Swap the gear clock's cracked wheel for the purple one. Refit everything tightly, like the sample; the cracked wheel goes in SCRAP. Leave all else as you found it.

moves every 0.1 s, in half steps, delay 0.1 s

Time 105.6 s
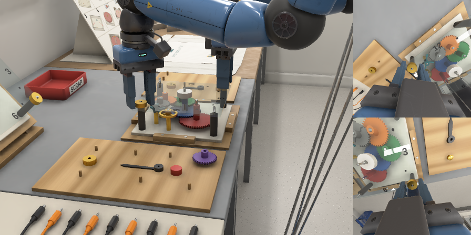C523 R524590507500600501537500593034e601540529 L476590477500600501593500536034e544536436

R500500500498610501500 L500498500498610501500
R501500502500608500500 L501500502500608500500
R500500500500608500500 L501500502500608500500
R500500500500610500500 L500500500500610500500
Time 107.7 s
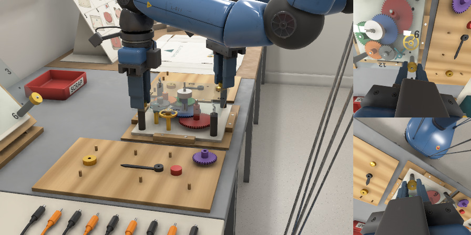C523 R524590508500600500548500412025e601540529 L476590477500600500468500405025e544536436

R500500500500406500500 L500500500501406502500
R500500500500392500500 L500500500500390500500
R500500500500392500500 L500500500500390500500
R500500500500390500500 L501500502500392500500
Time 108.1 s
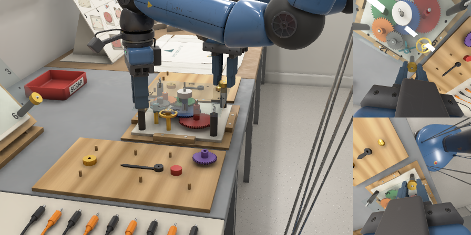C523 R524590508500600500595500469025e601540529 L476590477500600500542500409025e544536436

R502500499500390500500 L501500502500390500500
R502500499500390500500 L501500502500390500500
R502500499500390500500 L500500500500390500500
R500500500500390500500 L500500500500390500500
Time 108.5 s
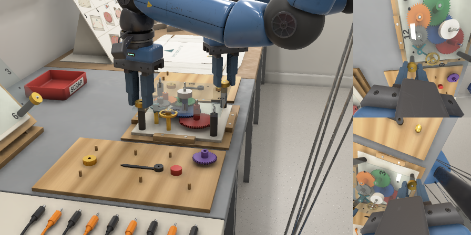C523 R524590508500600500587500550025e601540529 L476590477500600500595500470025e544536436

R500500500500390500500 L500500500500390500500
R500500500500390500500 L500500500500390500500
R500500500500390500500 L498500501500390500500
R500500500502390499500 L498500501500390500500
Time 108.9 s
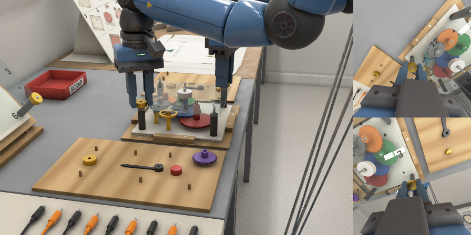C523 R524590507500600500521500598025e601540529 L476590477500600500586500550025e544536436

R501500502502390499500 L498500501501390502500
R501500502500390500500 L498500501501390502500
R501500502500390500500 L498500501500390500500
R501500502502390499500 L498500501500390500500
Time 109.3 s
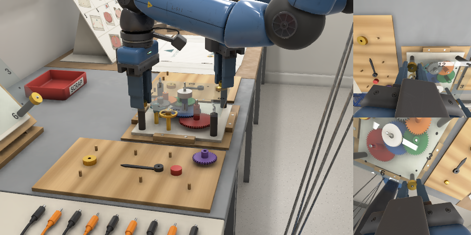C523 R524590507500600500451500587025e601540529 L476590478500600500531500595025e544536436

R501500502502390499500 L498500501500390500500
R501500502500390500500 L497500499500390500500
R501500502500392500500 L499500498500390500500
R501500502501390502500 L499500498498390501500
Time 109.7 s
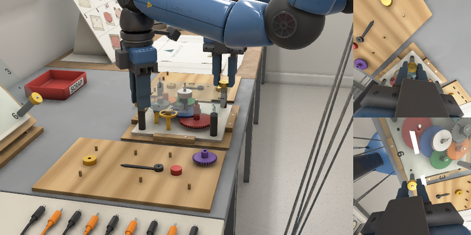C523 R524590507500600500402500522025e601540529 L476590478500600500450500587025e544536436

R501500502501390502500 L499500498498390501500
R501500502502390499500 L499500498500390500500
R501500502502390499500 L499500498500390500500
R501500502501390502500 L499500498500390500500
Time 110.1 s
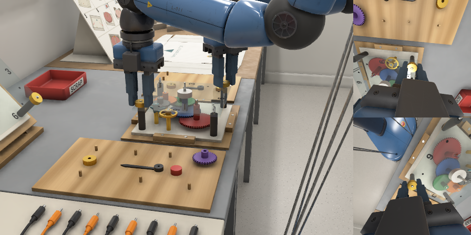C523 R524590507500600500425500434025e601540529 L476590478500600500401500511025e544536436

R500500500500390500500 L499500498500390500500
R500500500500390500500 L499500498500390500500
R500500500500398500510 L500500500500398500510
R500500500500436500509 L500500500500436500509
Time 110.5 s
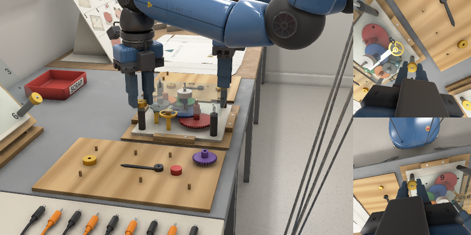C523 R524590507500600500496500400025e601540529 L476590478500600500424500435025e544536436

R500500500500478500500
hold
R500500500500508500500 L500498500500508500500
R500498500500546500500 L500498500500546500500
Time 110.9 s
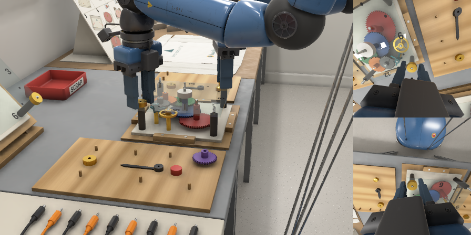C523 R524590507500600500505500400034e601540529 L476590478500600500430500429034e544536436

R500498500500588500500 L500500500500588500500
R500500500500606500500 L500500500500606500500
R500500500500608500500 L500500500500608500500
R500500500500610500500 L500500500500610500500
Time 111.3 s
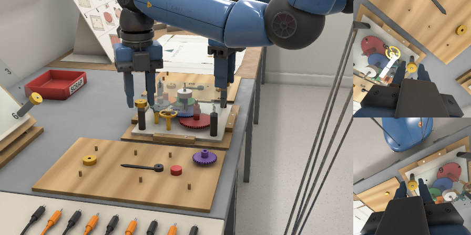C523 R524590508500600500436500423034e601540529 L476590478500600500400500496034e544536436

R500500500500610500500 L500500500500610500500
R500500500500610500500 L502498499500610500500
R500500500500610500500 L502498499500610500500
R500498500500610500500 L500500500500610500500
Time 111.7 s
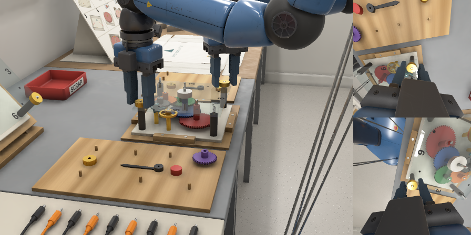C523 R524590508500600500401500486034e601540529 L476590478500600500423500564034e544536436

R500498500500610500500 L500500500500610500500
R500500500500610500500 L500500500500608500500
R500500500500608500500 L500500500500608500500
R500500500500608500500 L500500500500610500500
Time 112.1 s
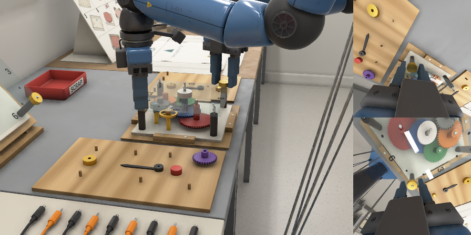C523 R524590508500600500430500572034e601540529 L476590478500600500505500600034e544536436

R500500500500610500500 L500498500500610500500
R502500499500610500500 L500498500500610500500
R502498499500610500500 L500500500500610500500
R500498500500610500500 L500500500500610500500
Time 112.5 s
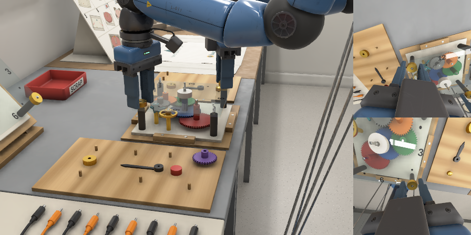C523 R524590508500600500507500600034e601540529 L476590478500600500578500563034e544536436

R500500500500610500500 L500500500500610500500
R500500500498610501500 L500500500500610500500
R500500500498608501500 L500500500501608502500
R500500500500608500500 L500498500501608502500
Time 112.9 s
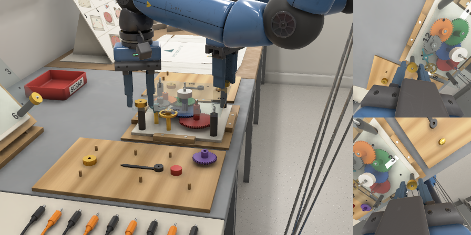C523 R524590508500600500578500562034e601540529 L476590478500600500599500485034e544536436

R500500500500610500500 L502498499500610500500
R500500500500610500500 L502500499500610500500
R500500500500610500500 L500500500500610500500
R500498500500610500500 L500500500500610500500
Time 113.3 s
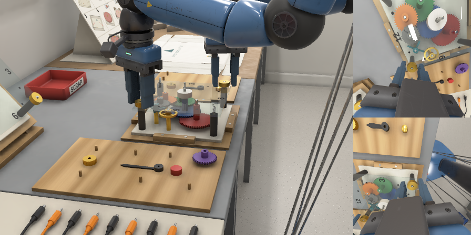C523 R524590508500600500600500494034e601540529 L476590477500600500563500423034e544536436

R500498500500610500500 L500500500500610500500
R500500500500610500500 L500500500500610500500
R502500499500602500500 L500498500500602500500
R502500499500562500500 L500498500500562500500
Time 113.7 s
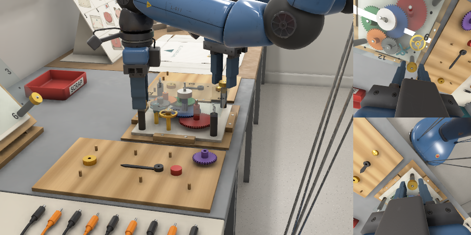C523 R524590508500600500556500417034e600540529 L476590477501600500477500403034e544536436

R500500500500522500500 L500500500501522502500
hold
R500498500501500502466 L500500500500500500466
hold
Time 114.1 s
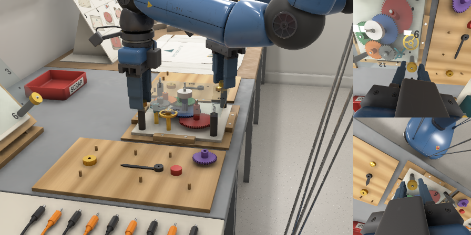C523 R524590508500600500547500412034e601540529 L476590478500600500467500406034e544536436

hold
R500500500
hold
hold
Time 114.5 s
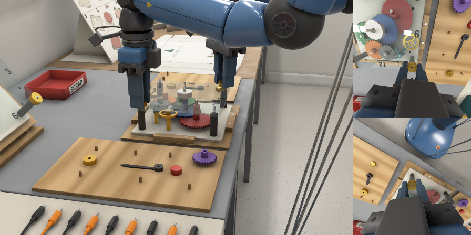C523 R524590508500600500548501412023e601540529 L476590478500600500467500405023e544536436

hold
hold
R500500500500454500500 L502498499500452500500
R500500500500406500500 L502498499500406500500
R500500500500392500500 L500498500500392500500
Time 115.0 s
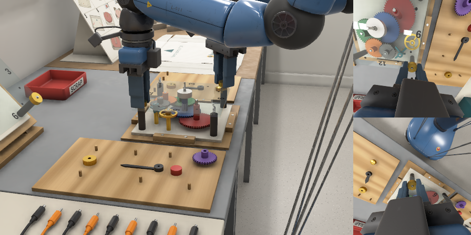C523 R524590508500600500559500420023e601540529 L476590478500600500482500402023e544536436

R500500500500392500500 L501498502500392500500
R500500500500390500500 L501498502500390500500
R500500500500390500500 L501498502500390500500
R500500500500390500500 L501498502500390500500
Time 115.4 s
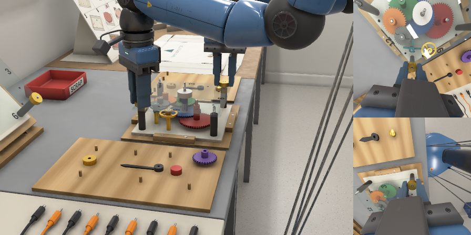C523 R524590508500600500600500500023e601540529 L476590477500600500568500427023e544536436

R502500499502390499500 L501498502500392500500
R502500499502390499500 L501498502500390500500
R500500500500390500500 L501498502500390500500
R500500500500390500500 L500498500500390500500
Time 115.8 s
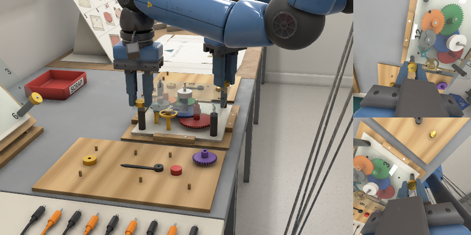C523 R524590508500600500567500574023e601540529 L476590477500600500600500501023e544536436

R500500500500390500500 L498498501500390500500
R500500500500390500500 L498498501500390500500
R500500500502390499500 L498498501500390500500
R500500500502390499500 L498498501500390500500
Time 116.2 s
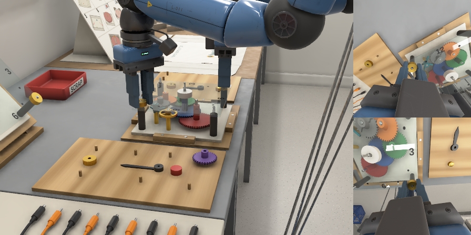C523 R524590507500600500490500600023e601540529 L476590478500600500567500575023e544536436

R501500502500390500500 L498498501500390500500
R501500502500390500500 L499498498500390500500
R501500502502390499500 L499498498500390500500
R501500502502390499500 L499498498500390500500
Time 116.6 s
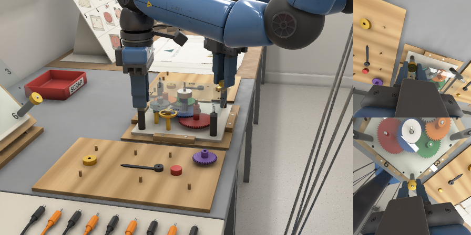C523 R524590507500600500420500559023e600540529 L476590478500600500490500599023e544536436

R503500501500390500500 L499498498500390500500
R503500501500390500500 L499498498500390500500
R501500502500390500500 L499498498500390500500
R501500502501390502500 L499498498498390501500
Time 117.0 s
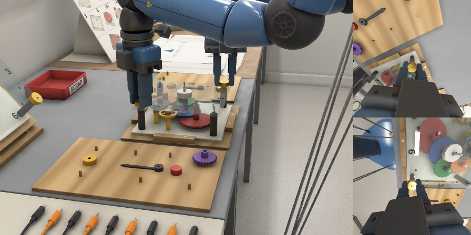C523 R524590507500600500402500480023e600540529 L476590478500600500419500559023e544536436

R501500502501392502500 L499498498498390501500
R502500499500390500500 L499498498500390500500
R502500499500390500500 L499498498500390500500
R502500499500390500500 L501498497500390500500
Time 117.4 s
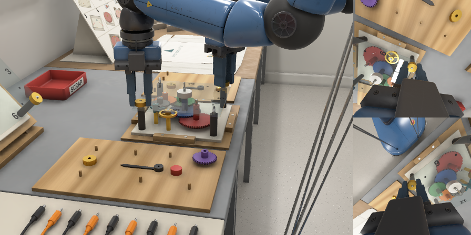C523 R524590508500600500440500420023e601540529 L476590478500600500400500490023e544536436

R502500499500398500511 L502498499500398500511
R502500499500436500500 L502500499500436500500
R500500500500478500500 L502500499500478500500
hold
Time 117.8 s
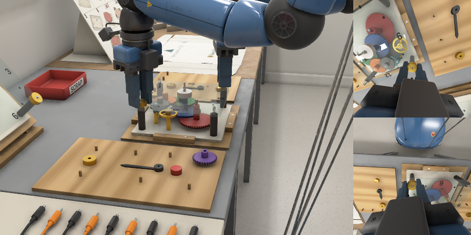C523 R524590508500600500506500400023e601540529 L476590478500600500430500428023e544536436

hold
L500498500
R500500500500508500500 L500498500500508500500
R500500500500546500500 L500500500500546500500
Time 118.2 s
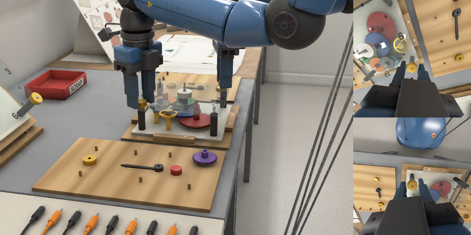C523 R524590508500600500505500400034e601540529 L476590477500600500430500429034e544536436

R500500500500588500500 L500500500500588500500
R502500499500606500500 L500500500500606500500
R502498499500608500500 L500500500500608500500
R500498500500610500500 L500500500500610500500
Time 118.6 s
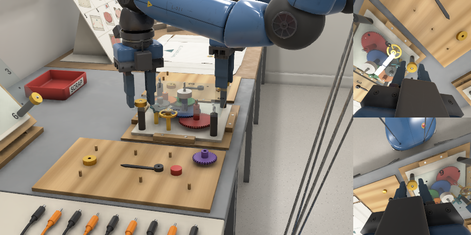C523 R524590508500600500452500412034e601540529 L476590477500600500403500475034e544536436

R500500500500610500500 L500498500500610500500
R500500500500610500500 L500498500500610500500
R500500500500610500500 L500500500500610500500
R500500500500610500500 L500500500500610500500
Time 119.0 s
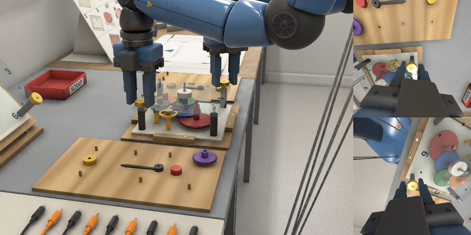C523 R524590508500600500401500486034e601540529 L476590477500600500423500564034e544536436

R500500500500610500500 L500500500500610500500
R500498500500608500500 L500498500500608500500
R500498500500608500500 L500498500500608500500
R500500500500610500500 L500500500500610500500
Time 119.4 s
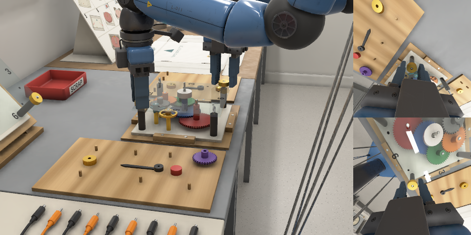C523 R524590508500600500423500564034e601540529 L476590478500600500495500600034e544536436

R500500500500602500500 L500500500500602500500
R500500500500564500500 L500500500500564500500
hold
hold
